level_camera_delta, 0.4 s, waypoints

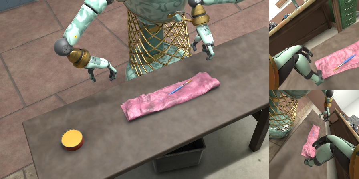R -173 819 766, 0 100 -1, 98 0 18, 46, tips 13 10 105, 18 68 105, 3 68 105. L 184 844 879, -17 98 -13, -59 0 80, 35, tips 13 -7 93, 12 -72 94, 5 -36 62. Camera 1432, -6 76 65, 100 7 0

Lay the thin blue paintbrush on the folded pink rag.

done
